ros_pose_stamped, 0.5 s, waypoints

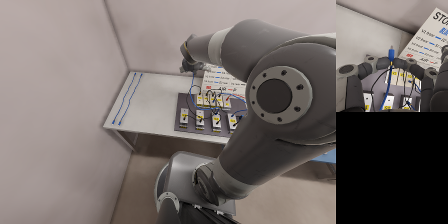R 643 154 1096, 64 -7 -77, 24 -93 28, 5, tips 0 -16 159, 30 109 169, 0 12 161, -30 98 174. Base. Head 13 57. Camera 8 172 1545, 53 12 -84, 22 -98 0
pose: {position: {x: 0.6428, y: 0.1536, z: 1.0957}, orientation: {x: 0.925, y: 0.165, z: 0.328, w: 0.094}}
gripper: {position: 0.0047}
thumb: {thumb_x: 0.0000, thumb_y: -0.0165, thumb_z: 0.1587}
index: {index_x: 0.0303, index_y: 0.1094, index_z: 0.1690}
middle: {middle_x: 0.0000, middle_y: 0.0116, middle_z: 0.1608}
ring: {ring_x: -0.0303, ring_y: 0.0985, ring_z: 0.1742}
base: {forward: 0.0000, left: 0.0000, turn_left: 0.000}
head: {pan: 0.220, tilt: 0.997}

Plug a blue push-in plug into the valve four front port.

pose: {position: {x: 0.6242, y: 0.0632, z: 1.1224}, orientation: {x: 0.933, y: -0.015, z: 0.325, w: 0.155}}
gripper: {position: 0.0000}
thumb: {thumb_x: 0.0000, thumb_y: 0.0026, thumb_z: 0.1457}
index: {index_x: 0.0303, index_y: 0.1027, index_z: 0.1731}
middle: {middle_x: 0.0000, middle_y: -0.0159, middle_z: 0.1404}
ring: {ring_x: -0.0303, ring_y: 0.0956, ring_z: 0.1756}
